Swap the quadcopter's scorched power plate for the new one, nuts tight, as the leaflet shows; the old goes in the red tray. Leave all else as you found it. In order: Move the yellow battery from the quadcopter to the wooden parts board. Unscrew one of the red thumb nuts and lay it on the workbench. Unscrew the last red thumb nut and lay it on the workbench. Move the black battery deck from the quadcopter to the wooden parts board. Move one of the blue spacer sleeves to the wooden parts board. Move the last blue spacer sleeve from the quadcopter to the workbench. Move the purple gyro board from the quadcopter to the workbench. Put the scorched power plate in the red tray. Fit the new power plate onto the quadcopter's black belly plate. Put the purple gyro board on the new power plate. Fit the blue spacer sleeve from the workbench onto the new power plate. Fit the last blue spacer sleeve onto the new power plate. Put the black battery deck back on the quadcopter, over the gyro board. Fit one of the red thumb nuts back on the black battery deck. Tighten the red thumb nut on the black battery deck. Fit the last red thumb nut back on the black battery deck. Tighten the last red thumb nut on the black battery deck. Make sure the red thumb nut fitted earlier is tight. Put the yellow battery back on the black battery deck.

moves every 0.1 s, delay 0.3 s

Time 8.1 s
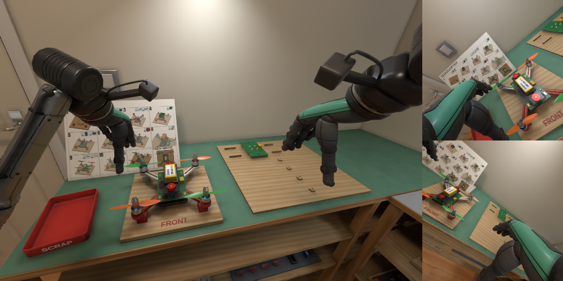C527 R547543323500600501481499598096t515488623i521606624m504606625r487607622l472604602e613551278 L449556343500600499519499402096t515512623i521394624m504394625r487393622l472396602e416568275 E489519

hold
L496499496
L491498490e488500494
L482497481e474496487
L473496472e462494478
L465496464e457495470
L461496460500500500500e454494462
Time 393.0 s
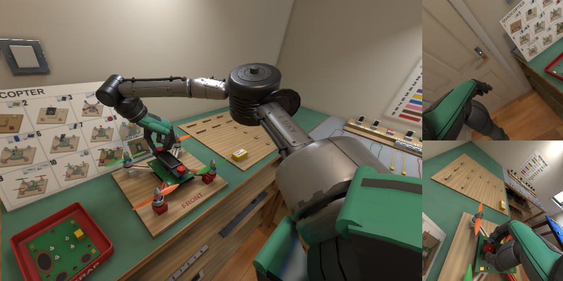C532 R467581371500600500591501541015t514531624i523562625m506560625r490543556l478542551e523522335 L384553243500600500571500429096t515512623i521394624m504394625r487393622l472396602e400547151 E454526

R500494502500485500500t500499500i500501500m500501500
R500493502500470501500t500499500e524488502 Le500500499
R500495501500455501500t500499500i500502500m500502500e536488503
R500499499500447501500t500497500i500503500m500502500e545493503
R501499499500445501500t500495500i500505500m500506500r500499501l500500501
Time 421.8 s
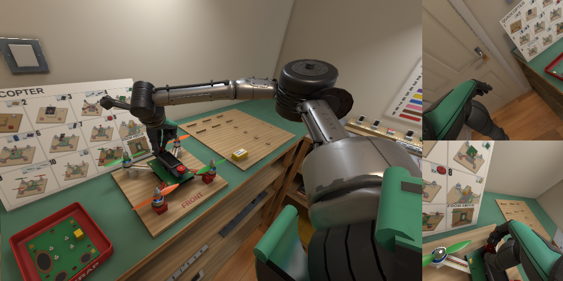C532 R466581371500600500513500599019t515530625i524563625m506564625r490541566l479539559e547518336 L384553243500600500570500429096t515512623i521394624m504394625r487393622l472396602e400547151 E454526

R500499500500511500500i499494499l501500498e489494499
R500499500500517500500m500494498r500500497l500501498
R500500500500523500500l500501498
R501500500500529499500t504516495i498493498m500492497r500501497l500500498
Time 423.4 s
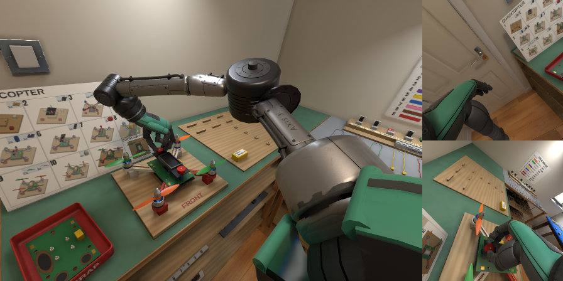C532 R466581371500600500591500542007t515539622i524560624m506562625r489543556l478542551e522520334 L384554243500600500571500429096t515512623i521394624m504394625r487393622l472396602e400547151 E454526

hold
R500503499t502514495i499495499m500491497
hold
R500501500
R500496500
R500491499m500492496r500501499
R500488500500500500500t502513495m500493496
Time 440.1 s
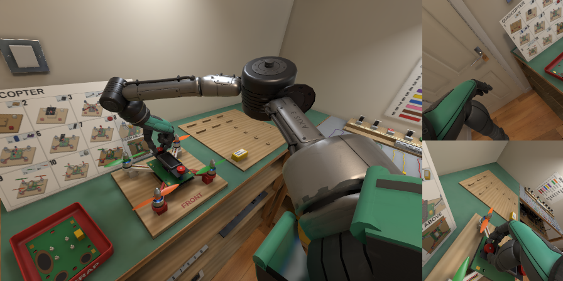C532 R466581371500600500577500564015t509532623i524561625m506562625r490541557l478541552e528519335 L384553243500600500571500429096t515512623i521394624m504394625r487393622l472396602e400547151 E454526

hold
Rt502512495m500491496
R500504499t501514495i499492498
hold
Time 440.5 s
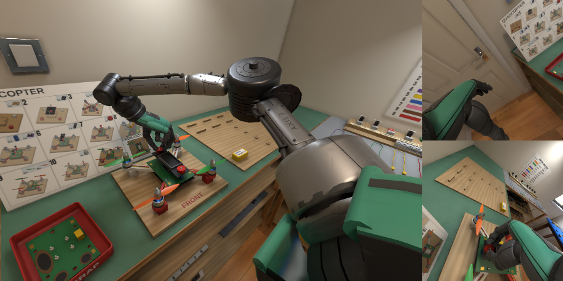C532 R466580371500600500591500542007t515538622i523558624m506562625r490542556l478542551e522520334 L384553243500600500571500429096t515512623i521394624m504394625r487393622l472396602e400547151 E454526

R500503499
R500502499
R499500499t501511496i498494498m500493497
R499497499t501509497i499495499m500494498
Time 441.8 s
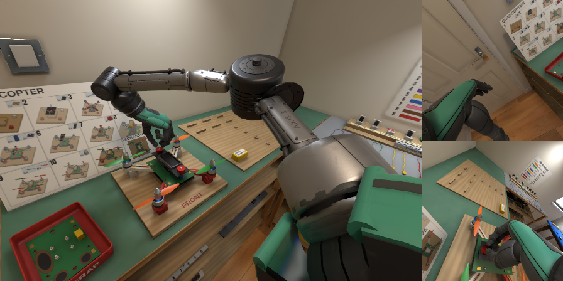C532 R466577371500600500589500546007t515536623i524558625m506559625r490541563l479539558e523518334 L384553243500600500570500429096t515512623i521394624m504394625r487393622l472396602e400547151 E454526

R501501500500492500500t500495500i500505500m500505500
R501502500500482500500t500491500i500510500m500510500
R501501500500470501500e523493503
R500500500500460501500m500505500
R501499499500455501500t500498500
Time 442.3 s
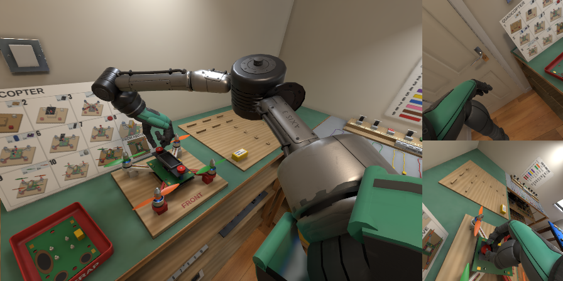C532 R466577371500600500586500550013t515533624i524561625m506561625r490540566l479539560e524518334 L384553243500600500570500429096t515512623i521394624m504394625r487393622l472396602e400547151 E454526

R501500499500456500500e541500502
R500501500500465500500
R500504500500476501500
R500507500500488501500
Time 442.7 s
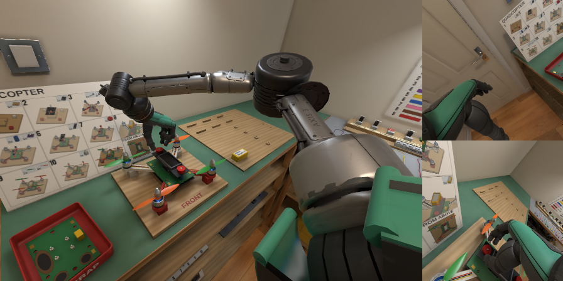C532 R466578371500600500549500587029t515525624i524569625m506569625r490540566l479539560e537517336 L384553243500600500570500429096t515512623i521394624m504394625r487393622l472396602e400547151 E454526

R500508500
R500507500
R501505500500500500500
R501503500
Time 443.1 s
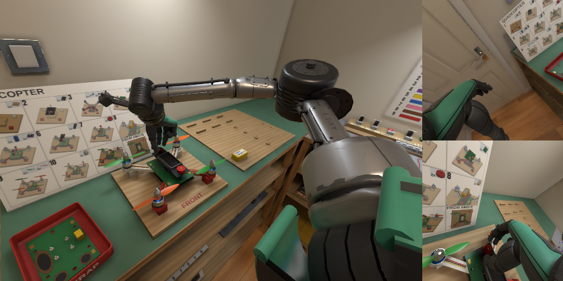C532 R466580371500600500513500599030t515525624i524570625m506569625r490540566l479539560e547518336 L384553243500600500571500429096t515512623i521394624m504394625r487393622l472396602e400547151 E454526

Rt500499500
hold
hold
Rt499504500i500495500m500495500
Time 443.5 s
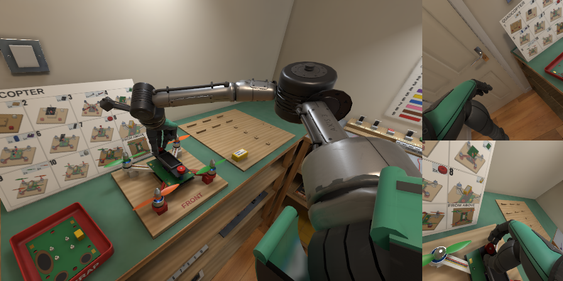C532 R466582371500600500512500599029t516525624i524570625m506569625r490540566l479539560e547519336 L384553243500600500571500429096t515512623i521394624m504394625r487393622l472396602e400547151 E454526

Ri500490500
Rt499504500i500495500m500495500
Rt500504500i499495500m500495500
Rt500501500i499500500m500495500
Rt500505499i499495499m500498499l500501499
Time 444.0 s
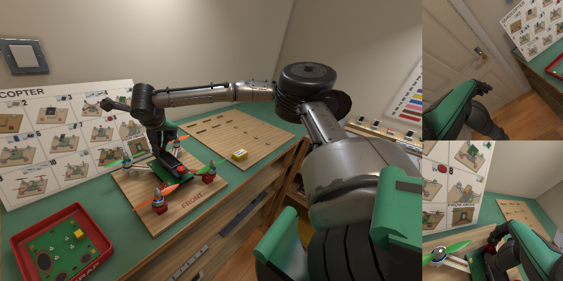C532 R466582371500600500512500599021t515529624i524564626m506565625r490540566l479539560e547519336 L384553243500600500571500429096t515512623i521394624m504394625r487393622l472396602e400547151 E454526

Rt501511497i499493498m500497498r500500497l501500497
Rt501514495i499491497m500495497l501500497
R500499499500502500500r500500497l501500497
R500499499500506500500t501515495i498490497m500493497r500500497l501500497
R500499500500512500500e488494499
R500499500500519500500t502515496r500500497l500500498
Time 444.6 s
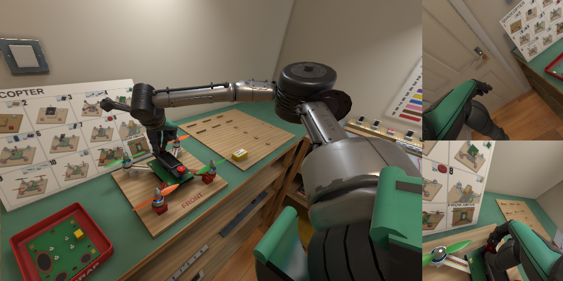C532 R466582371500600500512500599016t515531624i524562625m506563625r490540563l479539557e547519336 L384553243500600500571500429096t515512623i521394624m504394625r487393622l472396602e400547151 E454526

R500499499500526500500m499492497r500501497l500500498
R500499499500531500500t505517495i498490497l500501498
R500499499500533499500t507519494i498489496m499491496r500501497l500501498
R500499500500534499500t509520493i498488496m500490496
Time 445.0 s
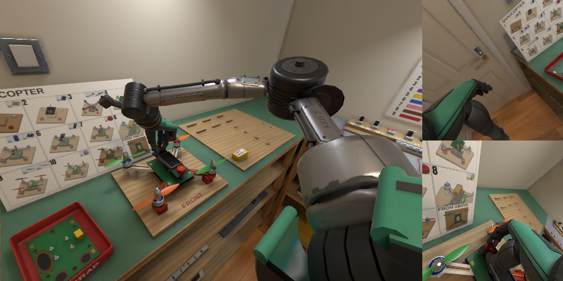C532 R466582371500600500533500594016t512531624i524562625m506563625r490540560l479539554e542517336 L384553243500600500571500429096t515512623i521394624m504394625r487393622l472396602e400547151 E454526

R500499500500532499500r500501498l500501499e472503496
R499499500500529500500t512520494
R499499500500523500500t513519494m500492497r499501499l500501499
R500499500500516500500
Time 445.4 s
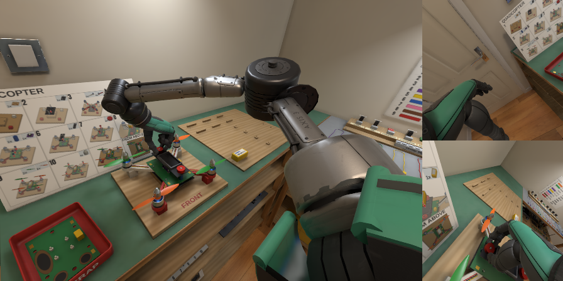C532 R466582370500600500573500568013t509532623i525561625m506561624r490541557l479540552e531519336 L384553243500600500571500429096t515512623i521394624m504394625r487393622l472396602e400547151 E454526

R500499500500509500500t515519494i496488496r500501499
R500499500500504500500
Rt517519493i496487495m499491496r500501500l500501500
hold
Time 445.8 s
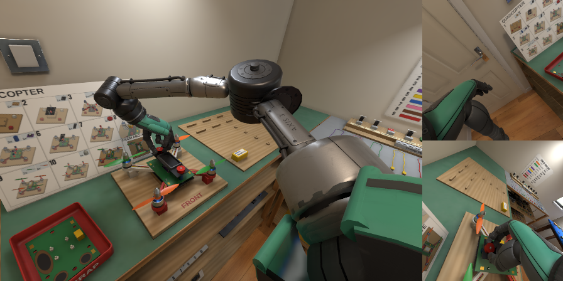C532 R466582370500600500590500544013t508533623i526561625m506561625r490542556l478541551e523520335 L384553243500600500570500429096t515512623i521394624m504394625r487393622l472396602e400547151 E454526

hold
Rt502511497i498493498m500495498
Rt492501499i500501500m501500500l500499500
Rt492500499m501501500
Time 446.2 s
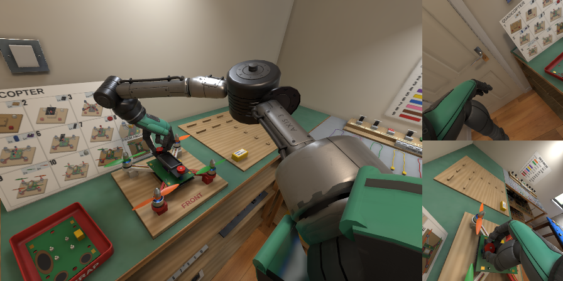C532 R466582371500600500590500543014t517532624i525561625m505562625r490543556l478542551e522521334 L384553243500600500570500429096t515512623i521394624m504394625r487393622l472396602e400547151 E454526

Rt494499499i500502500m501501500
Rt497499500i500502500m500502500
Rt499498500i500503500m500502500
Rt502494501i499507500m500507500r500498503l501500502
Rt504495501m500507500r500499504l501499503
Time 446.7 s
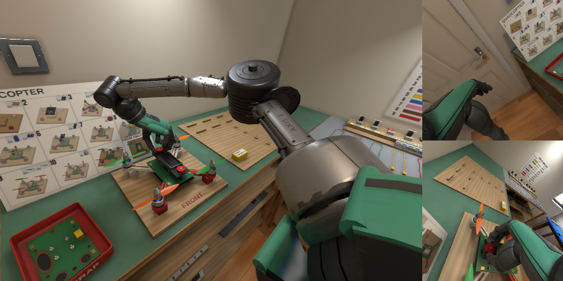C532 R466582371500600500590500543018t510530623i525563626m506563625r490543556l477541551e522521335 L384553243500600500571500429096t515512623i521394624m504394625r487393622l472396602e400547151 E454526

Ri499503500m500508500r500498507l501498506
Rt503499500
R501499500m500505501r500500503l500500503
Ri500499500r500500502l500500502
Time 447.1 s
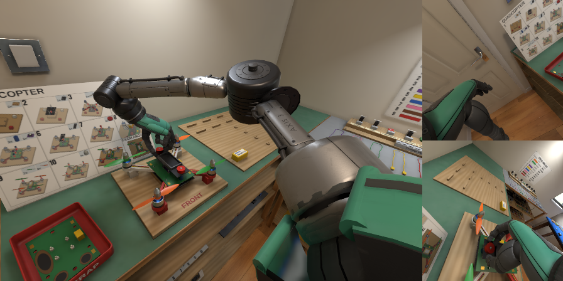C532 R466582371500600500590500543028t511525624i524570626m506568625r490542558l478541553e522521335 L384553243500600500571500429096t515512623i521394624m504394625r487393622l472396602e400547151 E454526

R501495500t501500500r500500502
R501490500l501500502
R503483497500498500500r500500502
R507478492500495500500m500497500r500499501
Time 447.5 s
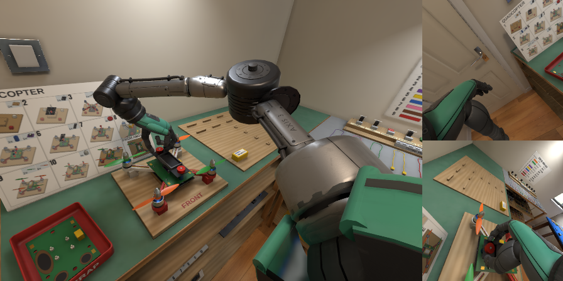C532 R466582371500600500590500543031t514525624i524570626m506571625r490541563l478540557e522521335 L384553243500600500571500429096t515512623i521394624m504394625r487393622l472396602e400547151 E454526

R513480487500490500500m500496500e523486501
R518488482500486500500e532489502
R521495480500483500500e537493502
R523499479499483500500e536498502
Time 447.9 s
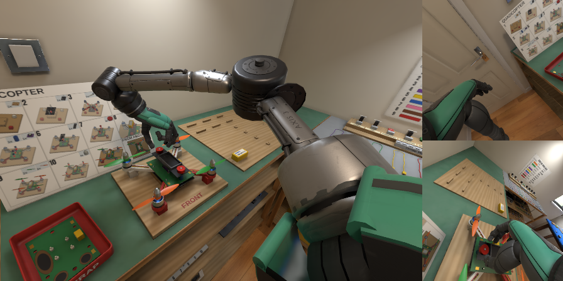C532 R467575369500600500589500546032t515524624i524569626m506573625r490541566l479539559e525518334 L384553243500600500570500429096t515512623i521394624m504394625r487393622l472396602e400547151 E454526

R522501479499483500500e535501501
R522503478499483500500e534501499
R521505479500484500500
R518504482500485500500
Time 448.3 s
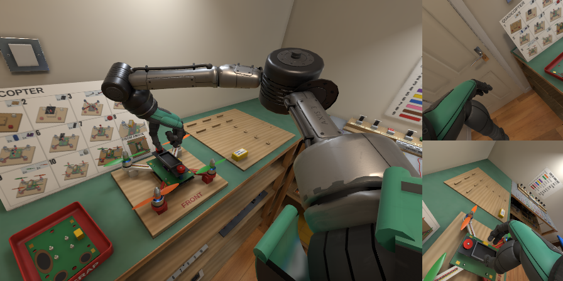C532 R476572361500600501576500565030t515524624i524569626m506570625r490540566l479539559e540514335 L384553243500600500570500429096t515512623i521394624m504394625r487393622l472396602e400547151 E454526

R514504486499488499500
R510503491499493499500
R506501495500496500500
R503500497500498500500
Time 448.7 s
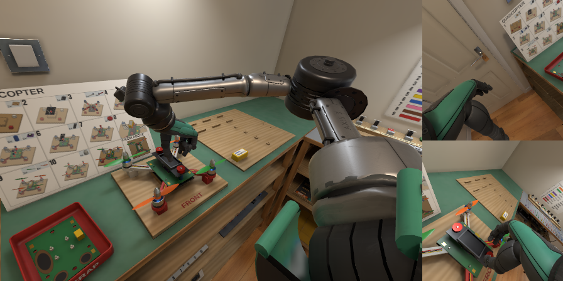C532 R484574352499600501559500581030t515524624i524569626m506570625r490540566l479539559e553516335 L384553243500600500570500429096t515512623i521394624m504394625r487393622l472396602e400547151 E454526

hold
R501500499
hold
hold
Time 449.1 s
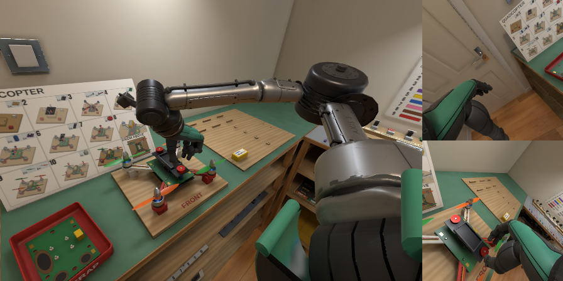C532 R487575349500600500552500585030t515524624i524569626m506570625r490540566l479539559e558518334 L384553243500600500570500429096t515512623i521394624m504394625r487393622l472396602e400547151 E454526

hold
R500500500500499500500
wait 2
R499508499500501500500
R498517498
R499517499
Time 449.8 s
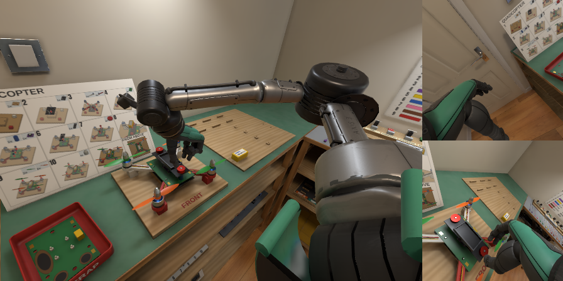C532 R487575349500600500551500586030t515524624i524569626m506570625r490540566l479539559e558518334 L384553243500600500570500429096t515512623i521394624m504394625r487393622l472396602e400547151 E454526

R500512500
R500507500
R500503499
hold
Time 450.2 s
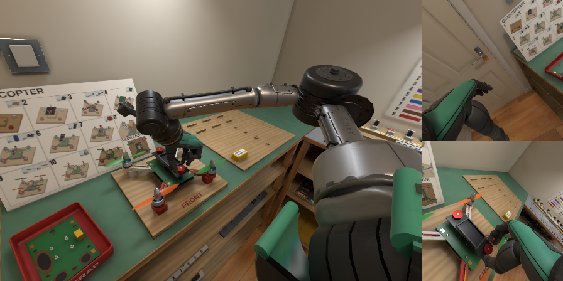C532 R487580349500600500552500585030t515524624i524569626m506570625r490540566l479539559e557519335 L384553243500600500570500429096t515512623i521394624m504394625r487393622l472396602e400547151 E454526

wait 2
Rt500505500i500494500m500495500
Rt500509500
Rt500504500i500493500m500495500
R500500500t500504500i500495500m500495500
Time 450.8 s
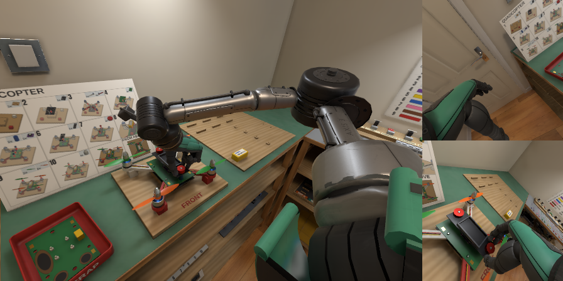C532 R487582349500600500552500585030t515524624i524569626m506570625r490540566l479539559e557520335 L384553243500600500571500429096t515512623i521394624m504394625r487393622l472396602e400547151 E454526

Rt500498500i499498499m500495500
Rt501508498i499495498m500497499r500500499
Rt502516495i498491497m500495497r500500497l500500497
Rt502520494i498490497m500494496
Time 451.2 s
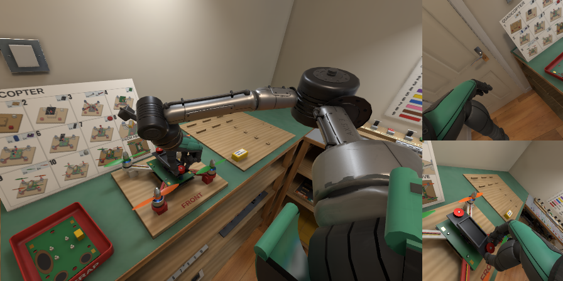C532 R487582349500600500552500585019t515529625i524563626m506564626r490540566l479539559e557520335 L384553243500600500571500429096t515512623i521394624m504394625r487393622l472396602e400547151 E454526

R500500500500502500500t502515496i499492498m500495498r500500497
R500500500500505500500m500495498r500500497l501501498
R500500500500511500500l501501498
R500500500500517500500r500500497l501501498e487494501
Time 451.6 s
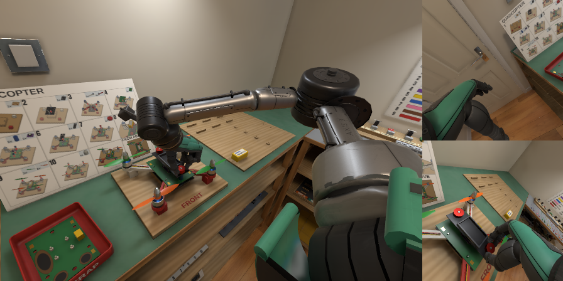C532 R487582349500600500552500585017t515531624i524563626m506563625r490540563l479540557e557520335 L384553243500600500571500429096t515512623i521394624m504394625r487393622l472396602e400547151 E454526

R500500500500522500500r500501497l500500498
R500499500500526500500
R501499500499527499500t504514496m499493497r500501498l500500498
R501500499500525499500t504516495i498493497m499491496r500501498l500501498e485498501
